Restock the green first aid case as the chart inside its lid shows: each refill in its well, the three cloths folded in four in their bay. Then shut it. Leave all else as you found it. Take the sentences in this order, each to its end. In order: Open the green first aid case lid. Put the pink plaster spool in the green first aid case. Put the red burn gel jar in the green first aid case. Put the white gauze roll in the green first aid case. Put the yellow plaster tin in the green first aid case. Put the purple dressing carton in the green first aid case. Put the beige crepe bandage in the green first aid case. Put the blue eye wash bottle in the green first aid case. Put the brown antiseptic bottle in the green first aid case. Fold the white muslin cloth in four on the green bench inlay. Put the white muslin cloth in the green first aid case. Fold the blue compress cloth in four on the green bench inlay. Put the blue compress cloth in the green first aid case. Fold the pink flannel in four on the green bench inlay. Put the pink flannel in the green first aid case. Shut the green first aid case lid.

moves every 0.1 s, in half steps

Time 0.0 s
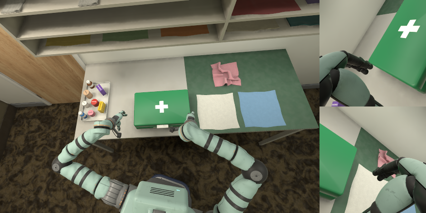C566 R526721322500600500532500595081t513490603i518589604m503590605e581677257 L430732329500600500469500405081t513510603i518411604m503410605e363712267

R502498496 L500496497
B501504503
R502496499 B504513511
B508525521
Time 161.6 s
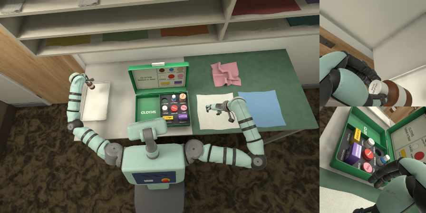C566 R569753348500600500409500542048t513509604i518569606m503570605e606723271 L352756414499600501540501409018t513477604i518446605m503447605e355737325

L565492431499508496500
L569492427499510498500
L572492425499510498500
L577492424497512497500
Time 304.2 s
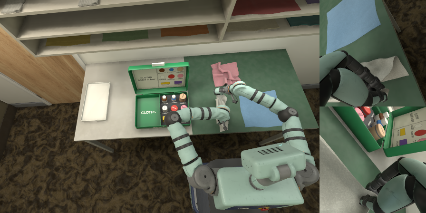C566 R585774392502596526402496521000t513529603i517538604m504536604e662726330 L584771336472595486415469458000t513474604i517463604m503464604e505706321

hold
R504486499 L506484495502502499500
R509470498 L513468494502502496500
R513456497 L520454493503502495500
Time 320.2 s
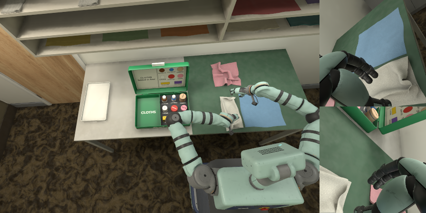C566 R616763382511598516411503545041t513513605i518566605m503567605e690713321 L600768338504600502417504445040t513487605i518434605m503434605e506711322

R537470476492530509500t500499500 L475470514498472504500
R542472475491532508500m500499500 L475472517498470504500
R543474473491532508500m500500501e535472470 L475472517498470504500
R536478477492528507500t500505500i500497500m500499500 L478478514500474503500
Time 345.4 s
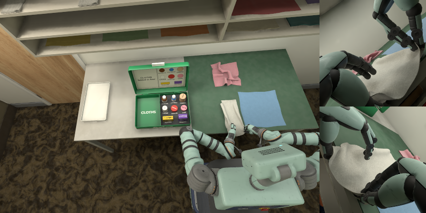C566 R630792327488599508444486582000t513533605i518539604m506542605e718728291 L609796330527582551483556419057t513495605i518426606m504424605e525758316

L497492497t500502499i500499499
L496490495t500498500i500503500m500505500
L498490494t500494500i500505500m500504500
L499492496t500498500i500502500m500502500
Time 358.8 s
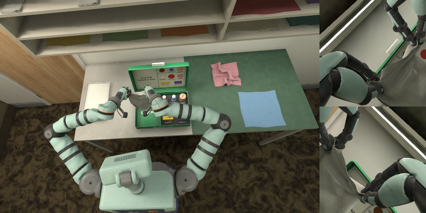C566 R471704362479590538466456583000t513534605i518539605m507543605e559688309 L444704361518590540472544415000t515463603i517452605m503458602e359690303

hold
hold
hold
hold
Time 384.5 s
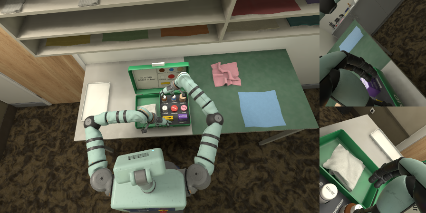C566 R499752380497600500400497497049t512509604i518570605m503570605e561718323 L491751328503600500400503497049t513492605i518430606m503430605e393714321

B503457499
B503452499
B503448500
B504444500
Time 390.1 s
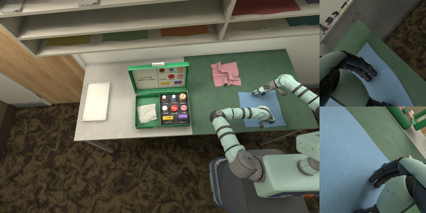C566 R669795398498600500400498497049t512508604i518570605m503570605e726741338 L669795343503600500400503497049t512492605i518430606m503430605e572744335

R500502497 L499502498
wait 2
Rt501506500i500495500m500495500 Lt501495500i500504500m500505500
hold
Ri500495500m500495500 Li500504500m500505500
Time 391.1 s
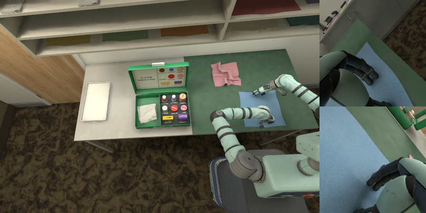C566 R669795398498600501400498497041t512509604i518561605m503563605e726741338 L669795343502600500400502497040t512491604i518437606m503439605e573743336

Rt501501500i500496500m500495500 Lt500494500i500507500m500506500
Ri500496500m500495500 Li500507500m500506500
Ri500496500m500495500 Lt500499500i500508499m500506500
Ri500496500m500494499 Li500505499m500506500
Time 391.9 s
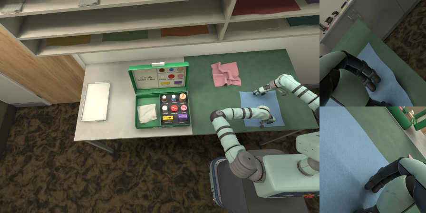C566 R669795398498600501400498496036t512509604i518553605m503559605e726741338 L669795343503600500400503497031t512492605i518446605m503451606e573744335

Ri500495500 Lt501493500i500503500m501503499
Ri500494499 Lt501488499i500506499m501504498
Rt501506500i500497499m500499500 Lt501487499i500507498
Rt500511500i500494498m500497500 Lm500504499
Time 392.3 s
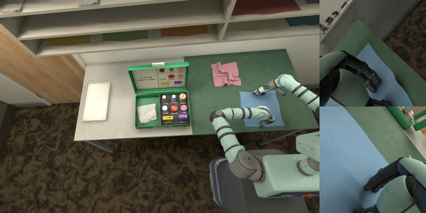C566 R668795398497600500400497497034t513509604i518551606m503560605e726741338 L668795343503600500400503497023t513488604i518451605m504455605e572744335

Rt501512499m500497499 Lt501489499i500504499m500503499
hold
R499502498t501511499i500497499m500497499 Lt501489499m500502500
Lt501489499i500502500m500502500
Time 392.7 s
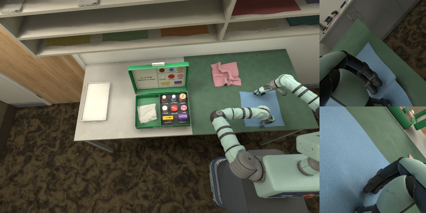C566 R669795398498600500400498497026t513513604i518546604m503557604e726741338 L669795343502600500400502497018t513486604i518454604m504458604e572743336

Lt501488499
Rt500510499i500498500m500499500 Li500502500m500502500
Rm500499500 Lt501488498i499502500m500502500
Rt500510499 Lt501488498i499503500m500503500
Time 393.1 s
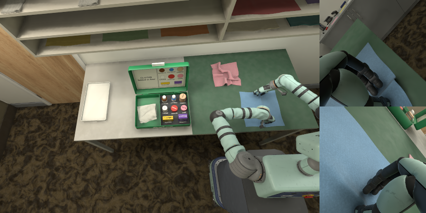C566 R669795398498600500400498497023t513514604i518544604m503555604e726741338 L669795343502600500400502497012t513483605i518456604m504460604e572743336

Rt501510499i500498500m500498500 Lt501488498i500503500
Rt501515498i499496499m500497500 Lt500497500i501500502m500502501
Rt502524494i499490495m500493498 Li501501501
Rt503531490i499486493m500491497 Li500503500
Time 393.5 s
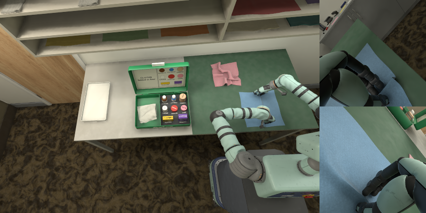C566 R669795398498600500400498497010t513523603i517539602m503551604e726741338 L669795343502600500400502497007t513480604i518458605m504462605e572744335

Rt503525490i499487494m500491497 Lt500495500i500501500
Lt501486497i499506497m500502498
Rt502522491i499486494m501496500 Lt502475493i498512494m501506496
Rt502524490i498485493m501497500 Lt503467487i498517491m501509494
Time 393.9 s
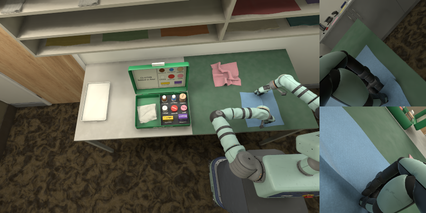C566 R669795398498600500400498497000t513527603i517537603m504542601e726741338 L669795343502600500400502497000t513475604i518463603m503463604e572744335

Rt503525490m500496500
Rt503526489i498484491m500496499
Rt503527488m500496499 Lt504471487i498515491
Rt503528488i497484490 Li498516491
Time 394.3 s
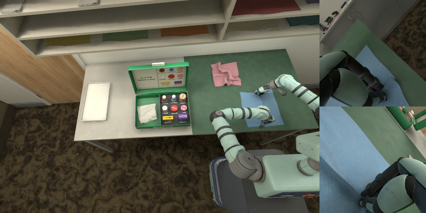C566 R668795398498600500400498497000t513528604i517536603m504539601e726741338 L669795343503600500400503497000t513474604i517463604m504464604e572744335

Rm500497499 Lt504470487
R500500497m500497499 L502500499
R500498497 L502498499
R500494497 L502494499i497517490
R500490497m500496498 L500490500t504470487
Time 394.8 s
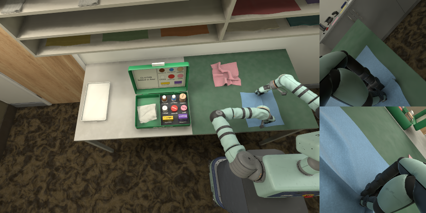C566 R669795398498600500400498497000t512529604i518536603m504539602e727741338 L669795343503600500400503497000t513474604i518463604m504464604e572743336

R499484498t504527487 L499484498
R499480498 L499480496
R499478496 L499478496
R499476493 L500476494
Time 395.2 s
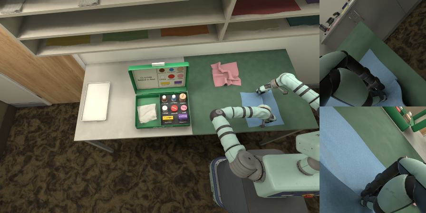C566 R669791398498600500400498497000t512529604i518536603m503538602e728739338 L669791343503600500400503497000t513474604i518463604m504464604e572741336

R499472493 L500472494t504470486
R499470493 L500470494
R499472493 L500474494
R498478494 L500478494
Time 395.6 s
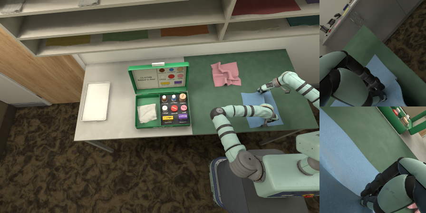C566 R668785397498600500400498497000t512529603i518536603m503538602e730737338 L669785342503600500400503497000t513474604i518463604m504464604e572738337

R499486496 L499486496
L499494498
hold
hold
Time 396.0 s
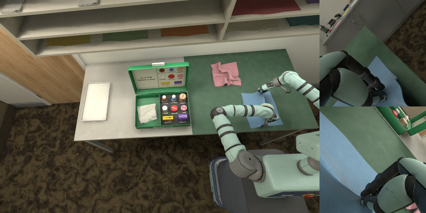C566 R668785397497600500400497497000t512529603i518536603m503538602e730736338 L669784342503600500400503497000t513474604i518463604m504464604e572737338

R497486497 L500488497
R497474497 L500476497
R498464494 L502464496
R496456493 L503456495
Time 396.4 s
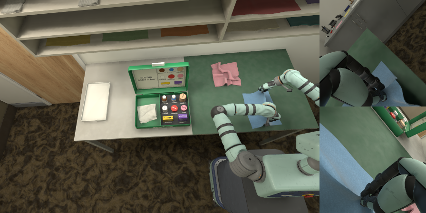C566 R668779396498600500400498497000t512529603i518536603m503538602e731734338 L670779342503600500400503497000t513473604i518463604m504464604e572734338

R496454493 L503454495
R496454493 L502454493
R497454490e502472506 L503454492
R497454487 L505454490
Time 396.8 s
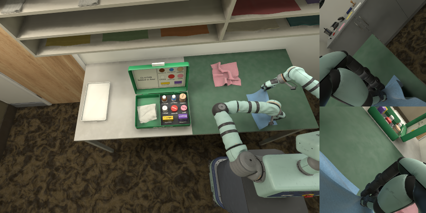C566 R668769395498600501400498497000t512529603i518536603m503538602e733728339 L670769340503600500400503497000t513473604i518463604m504464604e573727340

R498454486 L505456488
R498458486 L505460485
R497466484 L504466483
R497472481 L503472482
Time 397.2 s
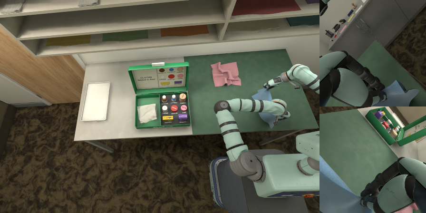C566 R667761392498600501400498497000t512529603i518536603m503538602e736724338 L672761338503600500400503497000t513473604i518463604m504464604e574720341

R500476479 L503476479
R500478476 L503478476
R499482474 L501482473
R499484472 L502486472
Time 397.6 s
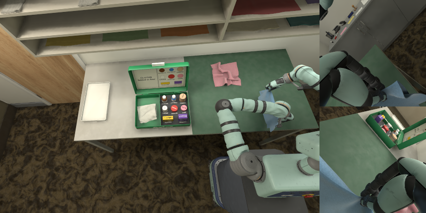C566 R667757387498600501400498497000t512529603i518536603m503538602e739722336 L672757332503600500400503497000t513473604i518463604m504464604e575717341

R499490474 L500490476
R499494480 L500494482
L499496490
hold
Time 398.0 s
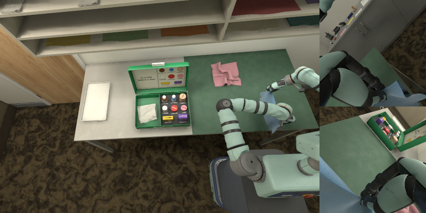C566 R667756384498600501400498497000t512529603i518536603m503538602e742721335 L673756330503600500400503497000t513473604i518463604m504464604e576715341

L497498497
hold
hold
hold
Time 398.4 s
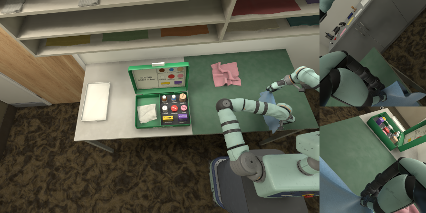C566 R667757384497600500400497496000t512529603i518536603m503538602e742721335 L673757330503600500400503497000t513473604i518463604m504464604e576715341

hold
hold
hold
hold
hold
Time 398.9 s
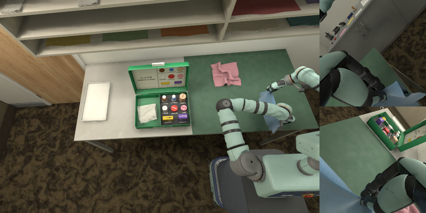C566 R667757384497600500400497496000t512529603i518536603m503538602e742721335 L673757330503600500400503497000t513473604i518463604m504464604e576715341

hold
R495504497499500498500 L496504498
R492510497499500496500 L492512497500500497500
R485518497502500493500 L485518497500500494500
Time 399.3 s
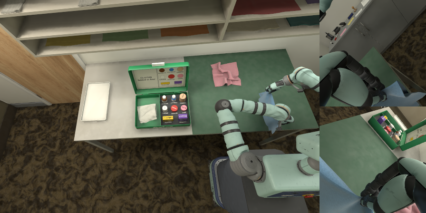C566 R666759384500600500400500497000t512529603i518536603m503538602e741721336 L672759329504600500400504497000t513473604i518463604m504464604e575717341

R479524497501500492500 L479522497501500492500
R475524495499500490500 L475524495501500492500
R473522497501500489500 L473526497501500492500
R470522496502500487500 L472524495499500490500
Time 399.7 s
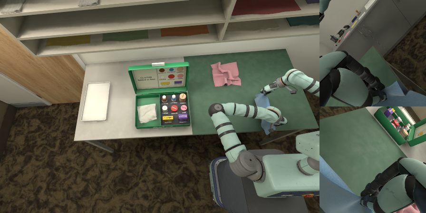C566 R661765384508600500400508496000t512530603i518536603m503538602e736722338 L666765329511599500401511497000t513473604i518463604m504464604e567725339

R468520496502500487500 L470522496501500489500
R468520496502500487500 L466520497501500489500
R466518497502500487500 L465520496501500489500
R465520496500500487500 L465522496501500489500
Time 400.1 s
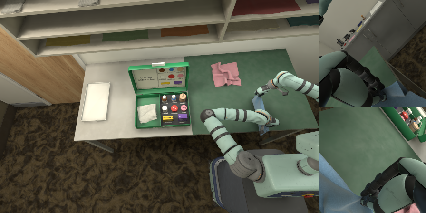C566 R654770383517598501402517496000t512530603i518537603m503538602e728723341 L659770329520598501402520497000t513473604i518463604m504464604e556733333

R465522496500502487500 L465522496500500487500
R463522497502500487500 L465524496500500487500
R465524496502500487500 L465526496501500489500
R465524496502500487500 L465526496499500490500
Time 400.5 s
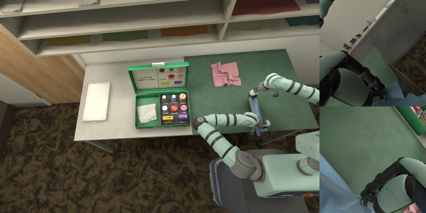C566 R646776383527596501404527497000t512530603i518537603m503538602e717723344 L651776329529596501404529497000t513473604i518463604m504464604e545740325

R465524496502500487500 L465526496499500490500
R465524496501500489500t504526488 L466524497501500489500e462518459
R465524496501500489500 L466524497501500492500
R468524496502500490500 L468526496501500492500
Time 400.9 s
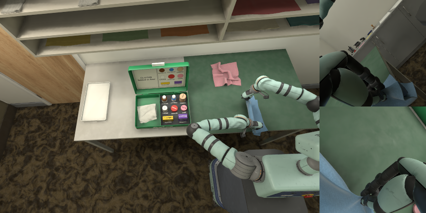C566 R638782383536593501407536496000t512531603i518537604m503539602e705725345 L644782329537593501407537497000t513473604i518463604m504464604e536743316

R468524496502500490500 L468526496501500492500
R468522496501500492500 L470524496501500492500
R470520496502500493500 L470522496501500492500
R472518495502500493500 L470520496500500494500
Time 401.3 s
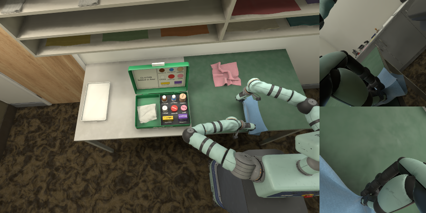C566 R631788382542591501409542497000t512531603i518537604m503539602e694727343 L636788328543590502410543497000t513473604i518463604m504464604e530743308

R473516497502500493500 L473516497499500496500
R475512498502500496500 L476514497499500496500
R476510497502500496500 L478512495502500496500
R478508495 L479508497
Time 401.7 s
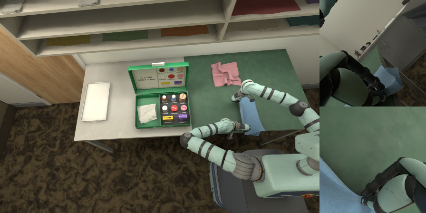C566 R625791382546589501411546497000t512531603i518537604m503539602e683729341 L630791328546589502411546497000t513473604i518463604m504464604e526744302

R479506497502500499500 L480506496500500497500
R483504496502500499500 L486504496
R490500495 L490502498
R497498497
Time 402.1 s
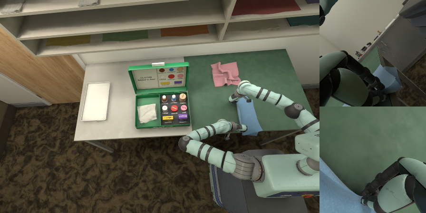C566 R622793382547588501412547497000t512531603i518537604m503539602e676730338 L627793328547588502412547497000t513473604i518463604m504464604e524746297

L502498499
hold
hold
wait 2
R507494496 L506498498
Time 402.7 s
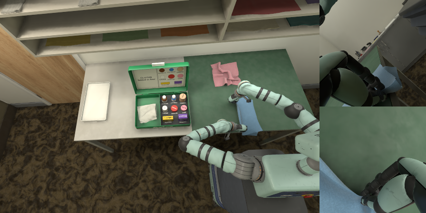C566 R622793382547588502412547497000t512531603i518537604m503539602e676730338 L627793328547588502412547497000t513473604i518463604m504464604e524746297

hold
hold
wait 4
Lt503470487
Rt503519492i498489494m501499500 Lt503475490i498512493m500503497
